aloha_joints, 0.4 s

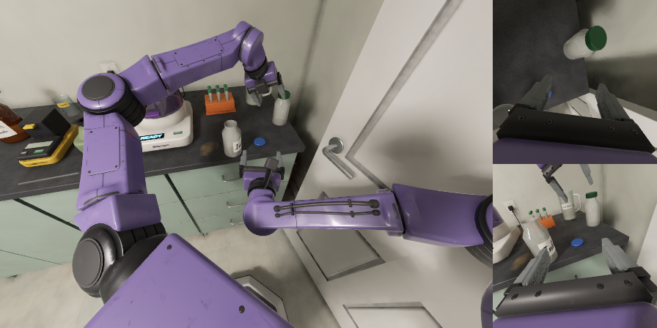R joints 114 -6 68 113 -10 93 92, 442 196 975, 87 48 -14, 48 -88 0, 94. L joints -54 130 -113 83 83 80 34, 645 279 1054, 49 -17 -85, 35 -86 38, 80. Torso joints 644. Camera 115 42 1357, 55 35 -76, 54 -84 0
[-0.935, 2.261, -1.981, 1.446, 1.455, 1.391, 0.598, 0.86, 1.997, -0.104, 1.193, 1.968, -0.166, 1.625, 1.599, 1.00, 0.644]

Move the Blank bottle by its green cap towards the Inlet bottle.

[-1.049, 2.332, -1.936, 1.252, 1.576, 0.994, -0.087, 0.86, 2.000, -0.102, 1.190, 1.967, -0.166, 1.634, 1.598, 1.00, 0.644]
